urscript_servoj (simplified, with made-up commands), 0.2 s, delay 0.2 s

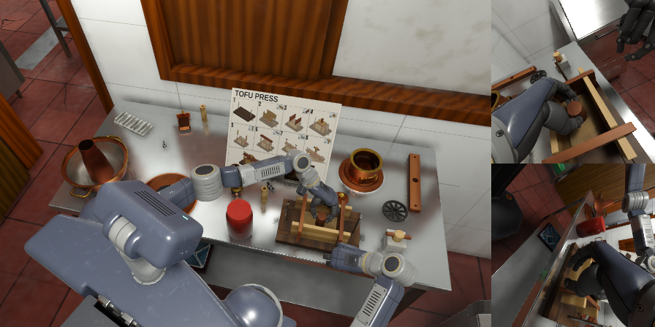R joints 76 56 -61 89 99 -103 -106, 426 -318 114, 38 17 -91, -33 94 4, 21, tips 15 29 124, 24 65 126, 7 65 125, -10 41 65, -21 39 59. L joints -21 80 -68 17 102 -66 -38, 561 -204 89, -27 -9 -96, -32 95 0, 27, tips 15 -25 125, 25 -67 126, 6 -68 125, -10 -43 56, -22 -42 51. Torso joints 623. Base. Camera -87 -319 1179, 51 34 -79, 53 -85 -2
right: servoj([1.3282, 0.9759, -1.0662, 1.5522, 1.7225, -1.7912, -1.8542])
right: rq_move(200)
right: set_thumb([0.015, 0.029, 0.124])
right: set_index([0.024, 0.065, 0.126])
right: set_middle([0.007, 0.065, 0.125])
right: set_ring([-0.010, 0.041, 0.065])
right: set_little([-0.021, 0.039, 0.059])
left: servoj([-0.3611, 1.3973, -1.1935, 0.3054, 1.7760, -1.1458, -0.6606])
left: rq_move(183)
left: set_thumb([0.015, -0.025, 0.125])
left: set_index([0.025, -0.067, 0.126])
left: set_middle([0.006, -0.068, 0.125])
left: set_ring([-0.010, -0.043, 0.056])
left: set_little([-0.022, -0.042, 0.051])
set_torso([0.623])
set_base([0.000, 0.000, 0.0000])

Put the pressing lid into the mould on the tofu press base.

right: servoj([1.3284, 0.9760, -1.0661, 1.5534, 1.7228, -1.7913, -1.8532])
right: rq_move(199)
right: set_middle([0.007, 0.064, 0.125])
left: servoj([-0.3632, 1.3977, -1.1919, 0.2988, 1.7763, -1.1475, -0.6649])
left: rq_move(152)
left: set_thumb([0.015, -0.018, 0.125])
left: set_index([0.024, -0.075, 0.126])
left: set_middle([0.007, -0.075, 0.125])
left: set_ring([-0.010, -0.042, 0.058])
left: set_little([-0.022, -0.041, 0.053])
set_base([0.000, 0.000, 0.0001])
